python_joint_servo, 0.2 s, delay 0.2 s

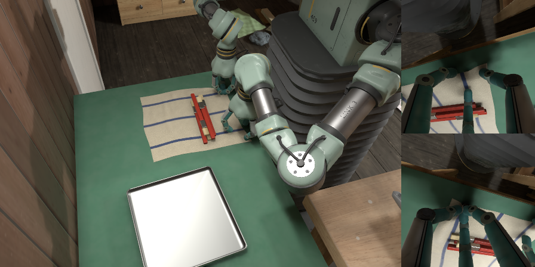R joints 68 27 -86 126 -148 114 159, 355 -66 17, 1 5 -100, 16 99 5, 10, tips 0 -22 143, 5 -7 146, -5 -7 146. L joints 59 34 -75 131 -158 126 153, 347 110 18, 1 -5 -100, -28 96 -5, 48, tips 0 32 147, 28 -16 147, -28 -16 147. Torso joints 374. Base. Camera 613 714 753, -14 -63 -76, -98 22 0
right.servo_j([1.192, 0.473, -1.507, 2.198, -2.586, 1.993, 2.770])
right.gripper.move(0.010)
right.move_thumb(0.000, -0.022, 0.143)
right.move_index(0.005, -0.007, 0.146)
right.move_middle(-0.005, -0.007, 0.146)
left.servo_j([1.025, 0.586, -1.306, 2.287, -2.751, 2.206, 2.665])
left.gripper.move(0.048)
left.move_thumb(0.000, 0.032, 0.147)
left.move_index(0.028, -0.016, 0.147)
left.move_middle(-0.028, -0.016, 0.147)
torso.move(0.374)
base.move(0.000, 0.000, 0.000)

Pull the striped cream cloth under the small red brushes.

right.servo_j([1.192, 0.473, -1.507, 2.196, -2.585, 1.992, 2.768])
right.gripper.move(0.032)
right.move_thumb(0.000, -0.013, 0.139)
right.move_index(-0.026, -0.015, 0.123)
right.move_middle(0.025, -0.015, 0.124)
left.servo_j([1.013, 0.589, -1.310, 2.281, -2.760, 2.193, 2.663])
left.gripper.move(0.049)
left.move_index(0.028, -0.016, 0.146)
